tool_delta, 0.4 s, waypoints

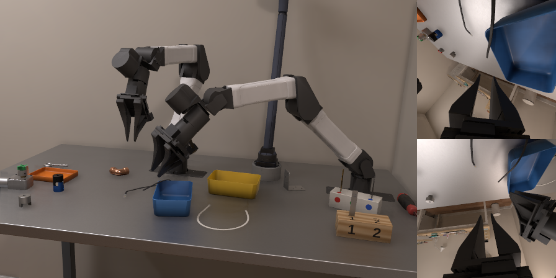R -207 257 1090, -6 77 -63, 100 2 -8, 18. L -126 333 1031, -67 69 -28, 69 42 -60, 25. Camera 434, 1 23 97, 100 -3 0

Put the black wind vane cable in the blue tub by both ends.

R550488548511503516500 L506488516506501529500
